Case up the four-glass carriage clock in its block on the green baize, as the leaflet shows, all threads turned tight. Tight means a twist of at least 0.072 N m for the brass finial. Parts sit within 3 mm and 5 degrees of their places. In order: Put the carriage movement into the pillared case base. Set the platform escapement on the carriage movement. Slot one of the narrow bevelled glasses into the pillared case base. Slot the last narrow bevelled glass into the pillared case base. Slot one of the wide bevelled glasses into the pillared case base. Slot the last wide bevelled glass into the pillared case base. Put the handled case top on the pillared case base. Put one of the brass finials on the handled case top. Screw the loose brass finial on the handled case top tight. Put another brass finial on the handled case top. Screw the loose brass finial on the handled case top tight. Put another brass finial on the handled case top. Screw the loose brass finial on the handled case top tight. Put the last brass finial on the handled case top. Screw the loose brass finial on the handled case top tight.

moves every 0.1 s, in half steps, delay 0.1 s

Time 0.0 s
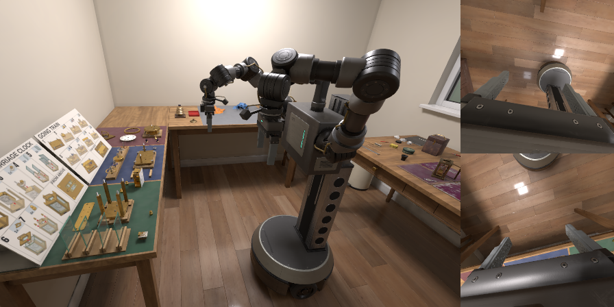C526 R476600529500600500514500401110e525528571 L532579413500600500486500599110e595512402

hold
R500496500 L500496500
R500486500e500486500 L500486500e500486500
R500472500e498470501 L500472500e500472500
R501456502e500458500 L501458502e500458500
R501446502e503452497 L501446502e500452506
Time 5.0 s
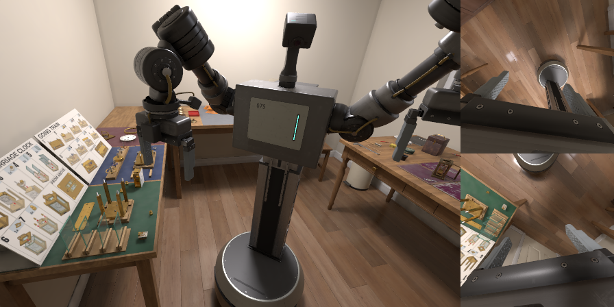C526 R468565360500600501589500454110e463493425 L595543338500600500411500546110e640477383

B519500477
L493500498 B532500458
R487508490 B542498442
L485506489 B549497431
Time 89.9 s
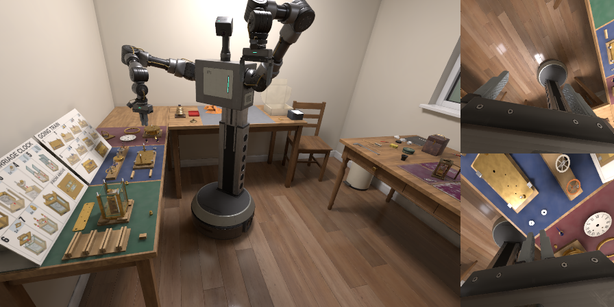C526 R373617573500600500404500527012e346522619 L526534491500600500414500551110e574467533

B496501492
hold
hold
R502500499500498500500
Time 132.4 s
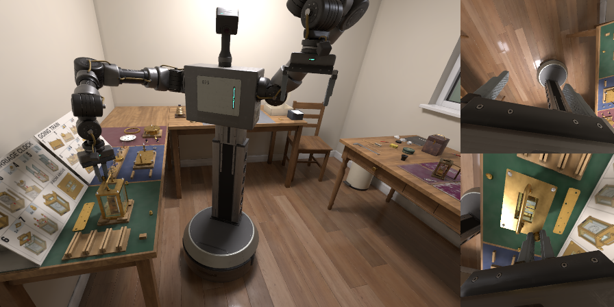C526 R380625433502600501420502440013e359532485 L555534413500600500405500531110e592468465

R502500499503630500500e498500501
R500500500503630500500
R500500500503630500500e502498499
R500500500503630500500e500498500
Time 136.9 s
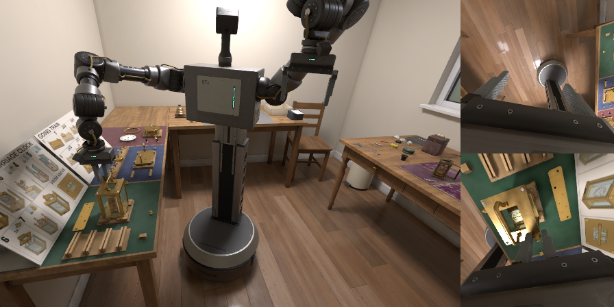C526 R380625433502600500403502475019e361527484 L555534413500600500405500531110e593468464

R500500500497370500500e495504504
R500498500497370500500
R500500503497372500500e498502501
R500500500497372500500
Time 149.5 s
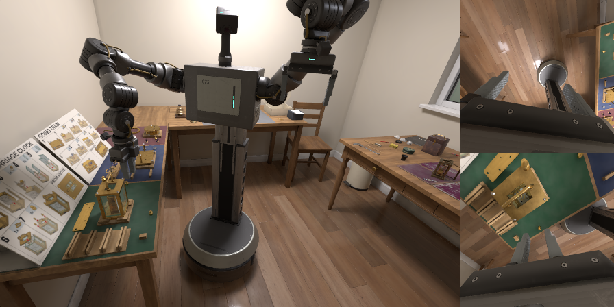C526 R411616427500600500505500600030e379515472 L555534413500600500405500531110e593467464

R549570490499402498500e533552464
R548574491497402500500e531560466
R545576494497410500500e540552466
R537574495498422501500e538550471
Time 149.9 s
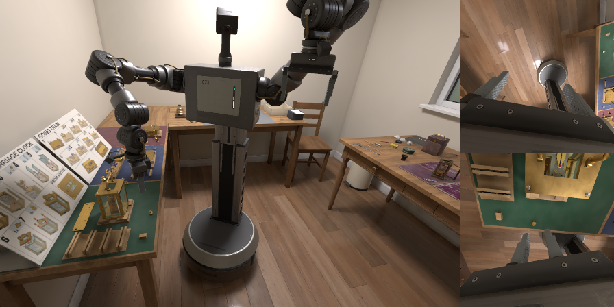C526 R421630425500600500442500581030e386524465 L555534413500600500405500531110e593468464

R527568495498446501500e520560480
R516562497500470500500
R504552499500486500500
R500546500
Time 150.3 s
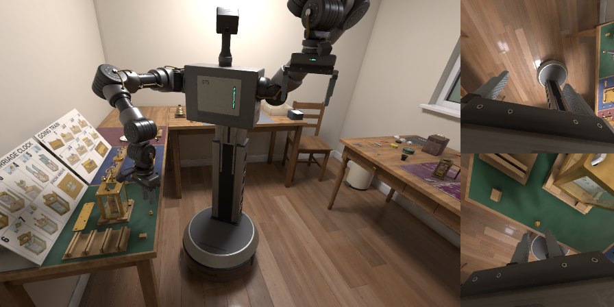C526 R426643424500600501418499558030e391535460 L555534413500600500405500531110e593468464

R501536502499498498500
R503526500
R500514500
hold
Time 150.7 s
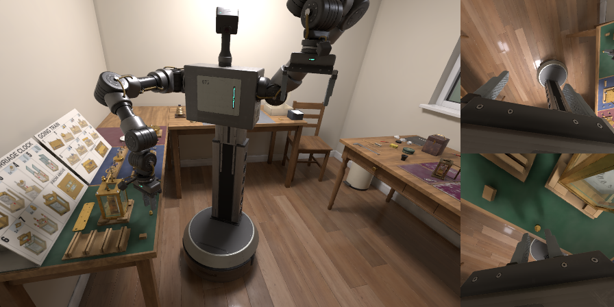C526 R426650425500600500417500556030e392542459 L555534413500600500405500531110e593468464

hold
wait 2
R497514500
R497528500498502501500
R497538500e497542503
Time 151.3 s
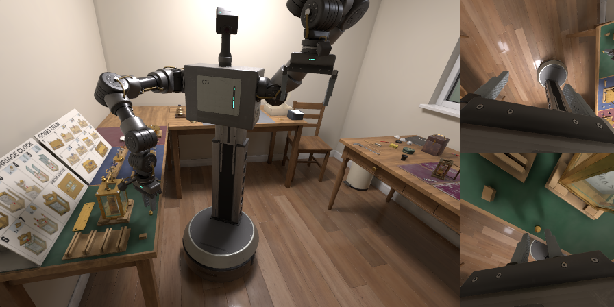C526 R426652424500600500417500556030e392544459 L555534413500600500405500531110e593468464

R498536501e497540503
R497528500e500532500
R500520500
hold
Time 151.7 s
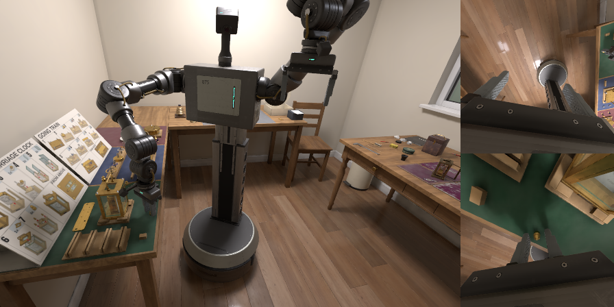C526 R425658424500600500418500557030e392549459 L555534413500600500405500531110e593468464

hold
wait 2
R500500500500500500496
hold
hold
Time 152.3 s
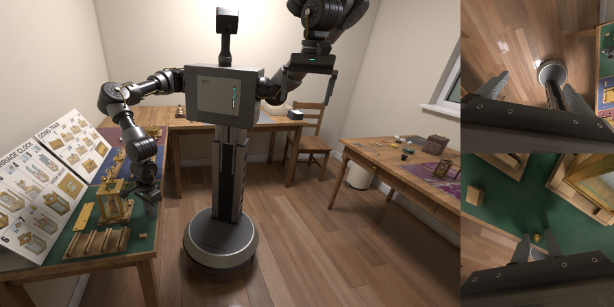C526 R425659424500600500418500557030e392551459 L555534413500600500405500531110e593468464

R498500501500500500496
hold
R500500500500500500496
hold
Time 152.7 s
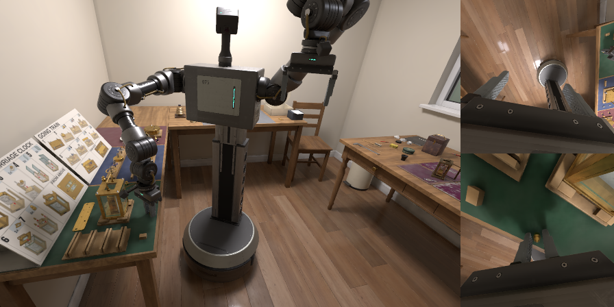C526 R425659424500600500418500557022e392551459 L555534413500600500405500531110e593468464

R501500502500500500496
hold
R500500500500500500496
hold
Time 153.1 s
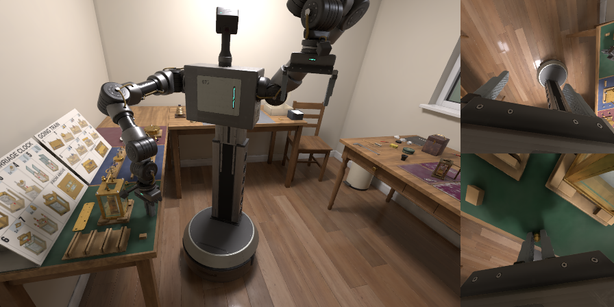C526 R425659425500600500418500557013e392551459 L555534413500600500405500531110e593468464

R500500500500500500496
hold
hold
R498474501
R498448501
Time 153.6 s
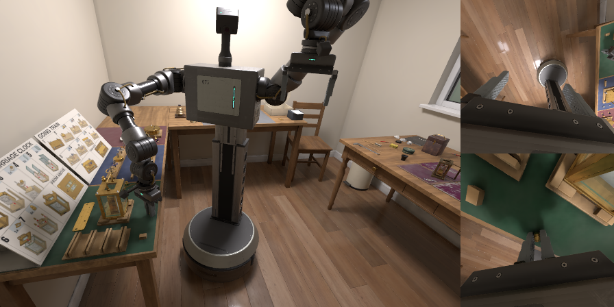C526 R425659425500600500418500557013e392551459 L555534413500600500405500531110e593468464

R496430498500496500500
R493426498501486502500
R479420494501464502500
R464412489500442500500
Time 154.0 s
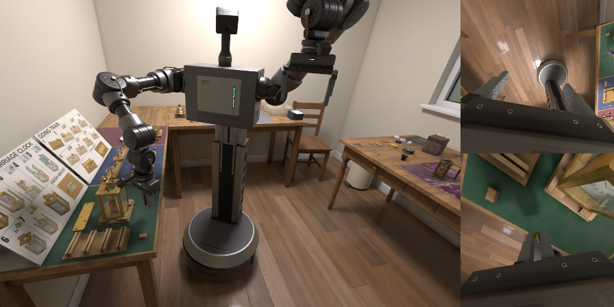C526 R424645424499600499414500551013e390542460 L555534413500600500405500531110e593468464

R449404486502420499500
R442402484503408500500e474422528
R438402482501402502500e478428529
R436406481500400500500e476440531
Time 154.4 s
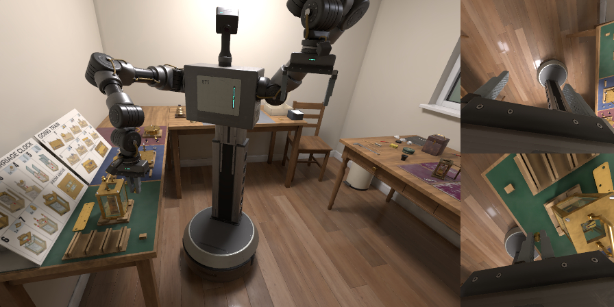C526 R414627421500600500400500498013e385526464 L555534413500600500405500531110e593468464

R436416481500398500500e476456528
R436430481500398500500e483464523
R435458482501396502500e486484514
R436482481501398502500e485508507
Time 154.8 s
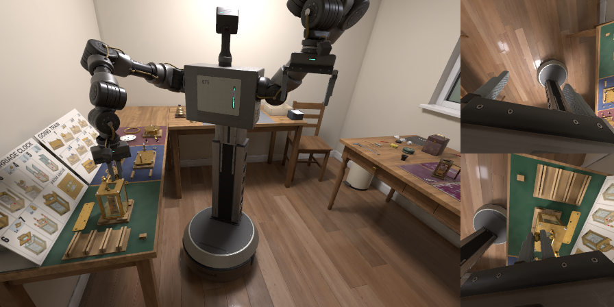C526 R401611417500600500425500434013e381516470 L555534413500600500405500531110e593468464

R440498482500402500500e488514502
R443502483500410500500e491514502
R454506486500426500500e497508500
R465510490500442500500e500510497
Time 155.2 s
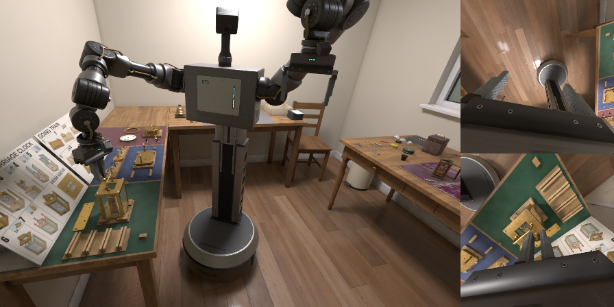C526 R389610414500600500479500402013e378517471 L555534413500600500405500531110e593468464

R475522492498458501500
R483536496498472501500
R490536498500486500500
R496528498500494500500
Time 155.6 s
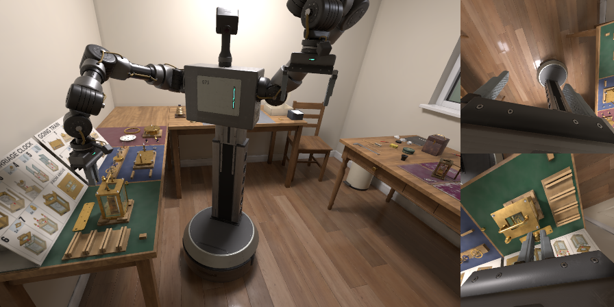C526 R385616413500600500507500400013e378521470 L555534413500600500405500531110e593468465

R500516500
hold
hold
hold
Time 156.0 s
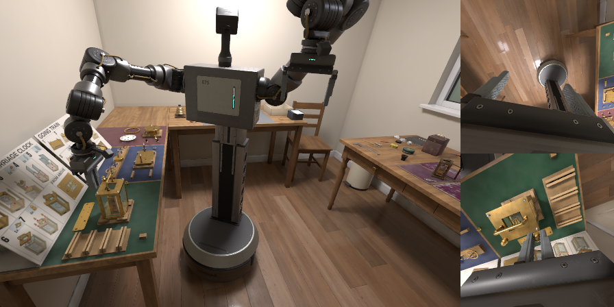C526 R385618413500600500507500400013e378523470 L555534413500600500405500531110e593468464

hold
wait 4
R500504500500494500500
R500510500500486500500
R500514500502482499500
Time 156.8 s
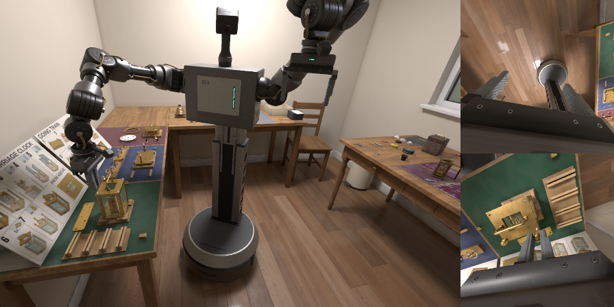C526 R385619413500600500511500401013e378523470 L555534413500600500405500531110e593468464

R500514500502480499500
R500514500499480498500
R500514500499482498500
R498512501500486500500
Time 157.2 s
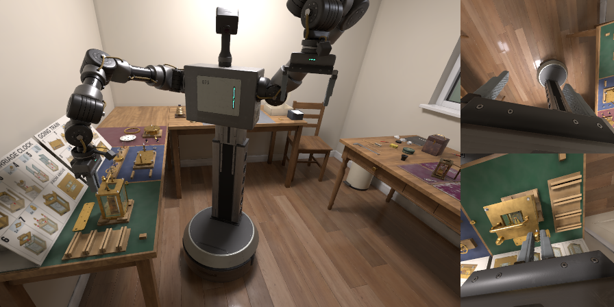C526 R385621413501600500523500403013e378524469 L555534413500600500405500531110e593468464

R498508501500488500500
hold
hold
hold
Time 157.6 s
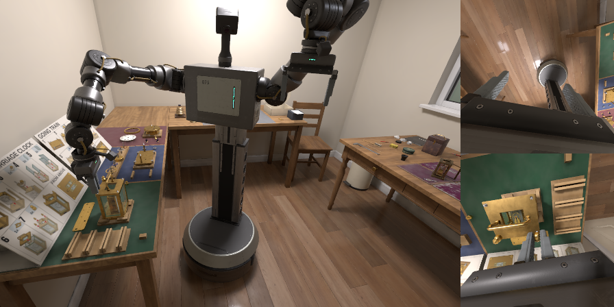C526 R384623413501600500530500404013e378525469 L555534413500600500405500531110e593468464

R500504500
R500508500
R500512500
R500510500
hold
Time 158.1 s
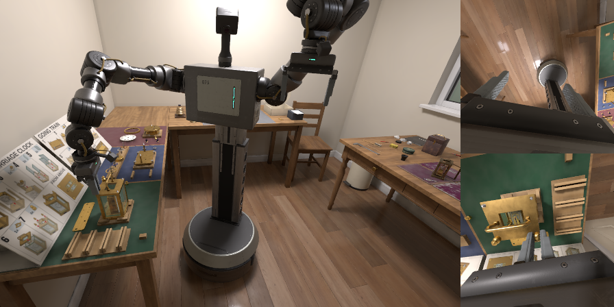C526 R385624413501600500529500404013e378526469 L555534413500600500405500531110e593468464

hold
hold
R500502500502548499490
R500502500502598499500
R500502500503628500500
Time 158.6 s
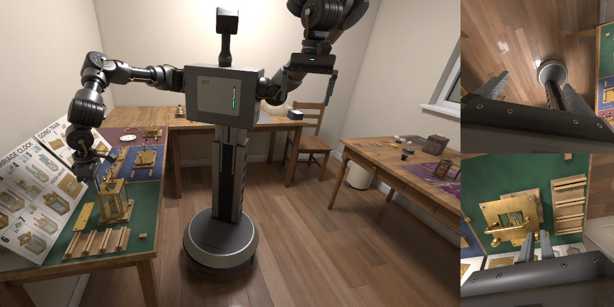C526 R385625413501600501511500401013e377528469 L555534413500600500405500531110e593468464

R500502500503630500500
R500502500503630500500
R500502500500630500500
R500502500500628500500
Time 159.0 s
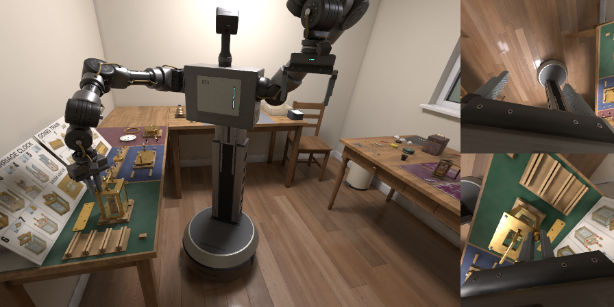C526 R385625413501600501438502422013e376532469 L555534413500600500405500531110e593468464

R500502500503628500500e497516500
R500502500503630500500e503506497
R500502500503628500500e502500499
R500502500503628500500e502500499
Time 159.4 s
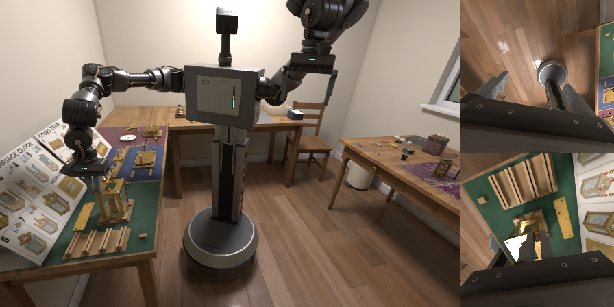C526 R385625413501600500400501509013e375536470 L555534413500600500405500531110e592468465

R500502500503628500500
R500502500503630500500e502500499
R500502500502630499500e498498501
R500502500503628500500e500498500
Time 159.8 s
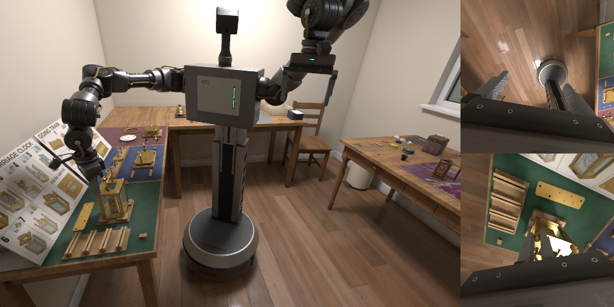C526 R385625413501600501435501576013e375536470 L555534413500600500405500531110e593468464

R500502500503628500500e500500500
R500502500503630500500e502502499
R500502500503628500500e502504499
R500500500503628500500e502500499
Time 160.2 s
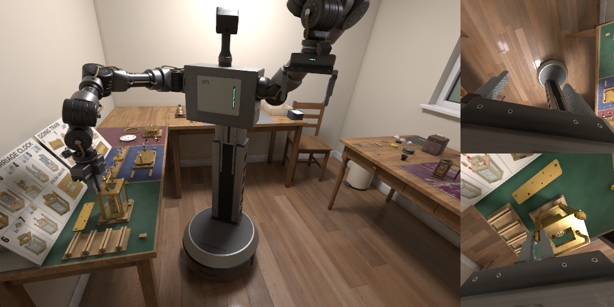C526 R385625413501600500518500598013e374536470 L555534413500600500405500531110e593468464

R500500500503630500500e500500500
R500500500503628500500e502502499
R500500500502628499500e500502500
R500500500502630499500e500500500
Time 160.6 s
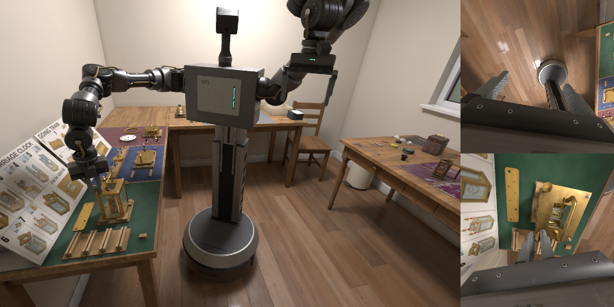C526 R385625413501600500592499539013e374536470 L555534413500600500405500531110e593468464

R500500500502628499500e500502500
R500500500503628500500
R500500500503620500510
R500500500502580499506e500508500
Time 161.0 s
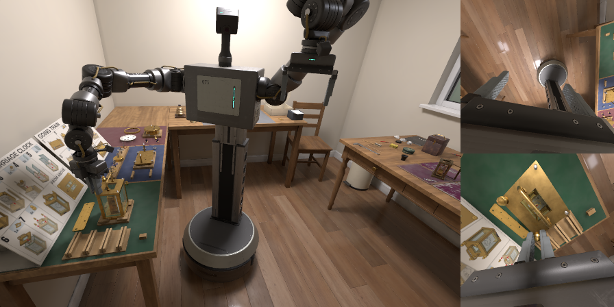C526 R385625413501600500593499464013e374537470 L555534413500600500405500531110e593468464

hold
hold
R500500500500500500500
R500500500
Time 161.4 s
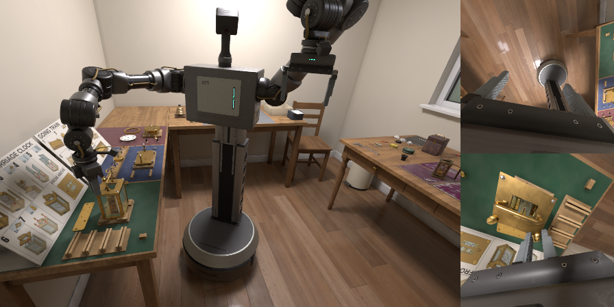C526 R385625413502600501575499434019e374538470 L555534413500600500405500531110e592468465

hold
hold
R500500500500450500500
R500500500497402500500
R501498502497376500500
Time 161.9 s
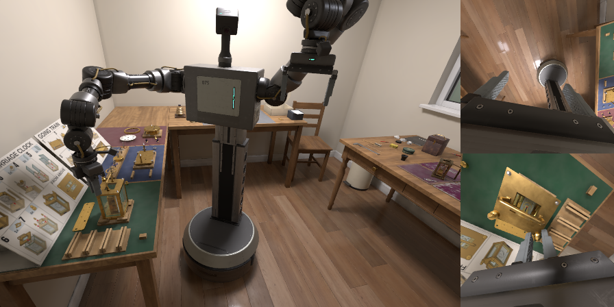C526 R384625413501600501587499450019e374538470 L555534413500600500405500531110e592468465

R500498500497374500500
R500500500499372498500e512470495
R500500500497372500500
R500500500497370500500
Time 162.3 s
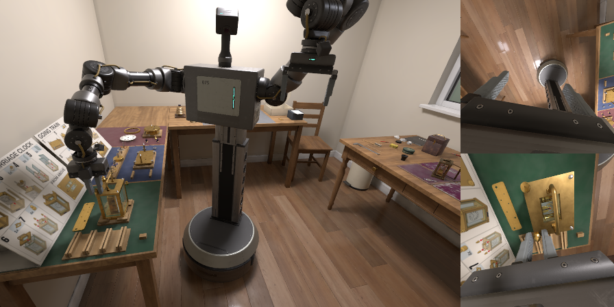C526 R385625413502600501594498534019e375533469 L555534413500600500405500531110e592468465

R501500502498372501500e504490499
R500498500498370501500e502500499
R498498501497372500500e497506500
R497500500497370500500
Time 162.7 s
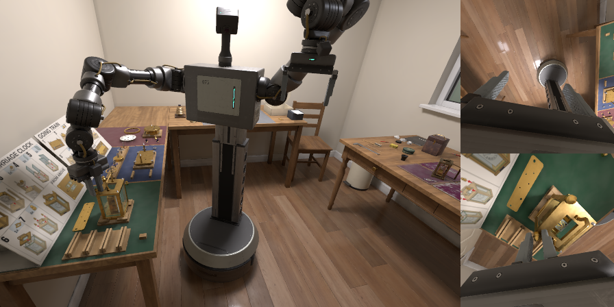C526 R385625413501600501533499594019e377530469 L555534413500600500405500531110e593468464

R500502500497370500500e502500499
R503500500497370500500e502502499
R500498500497372500500e500500500
R500498500497372500500e502498499
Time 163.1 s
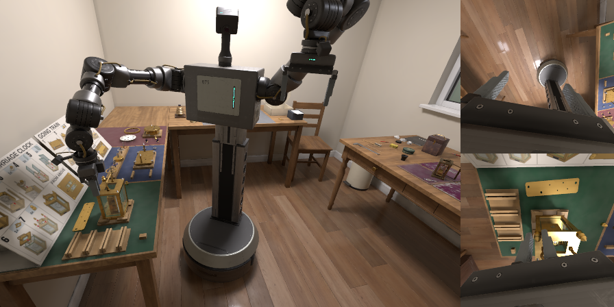C526 R385625413502600500439501579019e376530469 L555534413500600500405500531110e593468464

R500500500497372500500e502500499
R500500500497372500500e500502500
R500500500497370500500e500502500
R500498500497372500500e500498500
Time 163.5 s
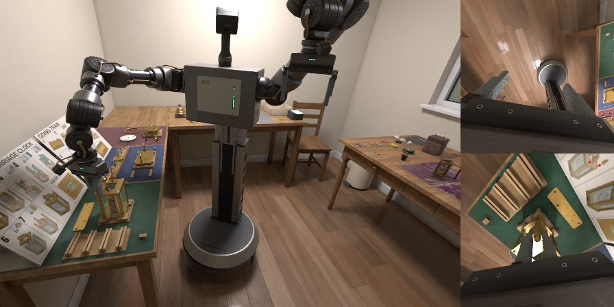C526 R385625413502600500400502503019e377530469 L555534413500600500405500531110e593468464

R500500500498370501500e502500499
R500500500498370501500e500502500
R501500502497370500500
R500500500499372498500e500498500
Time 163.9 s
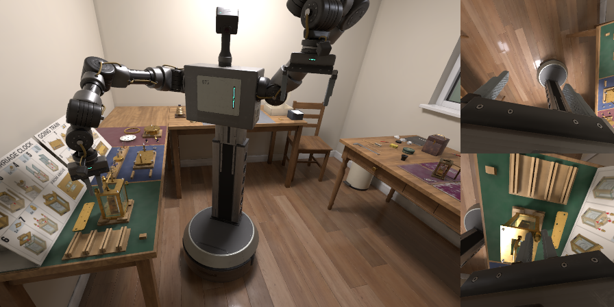C526 R385625413501600500426501433019e377530469 L555534413500600500405500531110e593468464

R500498500499370498500
R501502502499372498500
R500500500497380500481
R498500501498420501500
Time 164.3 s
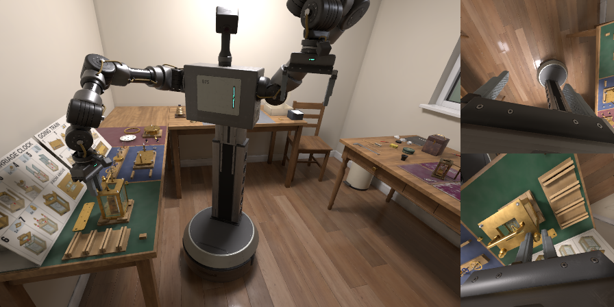C526 R385625413502600501505500400019e378528469 L555534413500600500405500531110e593467464

hold
R500500500500494500500
hold
hold
hold
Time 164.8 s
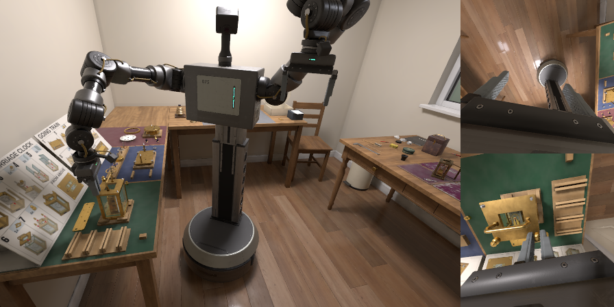C526 R385625413501600501530500405013e379526468 L555534413500600500405500531110e593467464

R500500500500550500500
R500500500502598499500
R500500500502624499500
R500500500503628500500
